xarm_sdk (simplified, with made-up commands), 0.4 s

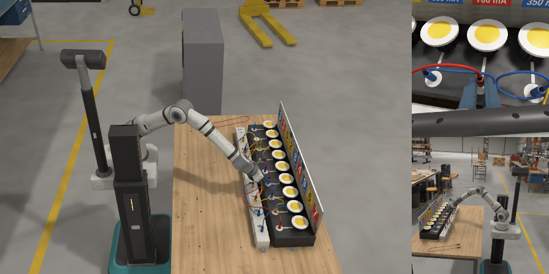R -222 -711 110, 15 -69 -71, -98 -22 1, 11. Base. Camera -1602 -300 1480, 79 -5 -62, -5 -100 1
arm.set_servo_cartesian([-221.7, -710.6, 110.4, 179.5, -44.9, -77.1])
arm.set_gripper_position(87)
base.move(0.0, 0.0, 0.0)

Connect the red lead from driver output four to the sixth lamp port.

arm.set_servo_cartesian([-221.1, -710.8, 94.0, 179.5, -44.9, -77.2])
arm.set_gripper_position(0)
base.move(-0.1, 0.0, 0.0)
